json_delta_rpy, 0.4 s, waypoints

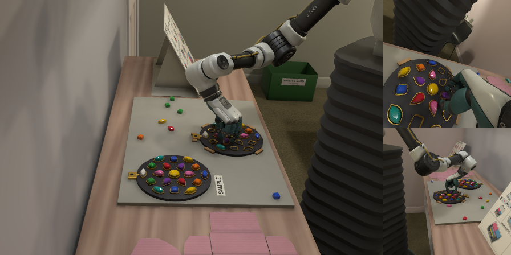R 344 -338 839, 0 0 -100, -23 97 0, 13, tips 15 27 125, 15 67 126, 7 43 72, -10 40 64, -22 39 58. Base. Camera 1304 328 1510, -67 -57 -49, -67 74 6

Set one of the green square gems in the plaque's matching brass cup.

{"arm": {"position": {"x": -9.2, "y": -46.2, "z": 18.4}, "rotation": {"roll": 0.0, "pitch": 0.1, "yaw": -14.9}, "grip": 0.15, "thumb": {"thumb_x": 0.1, "thumb_y": -0.4, "thumb_z": 0.0}, "index": {"index_x": -0.3, "index_y": 0.0, "index_z": 0.2}, "middle": {"middle_x": -1.0, "middle_y": 0.6, "middle_z": 1.9}, "ring": {"ring_x": 0.0, "ring_y": -0.1, "ring_z": 1.6}, "little": {"little_x": 0.1, "little_y": 0.0, "little_z": 0.8}}, "base": {"forward": 0.0, "left": 0.1, "turn_left": 0.0}}
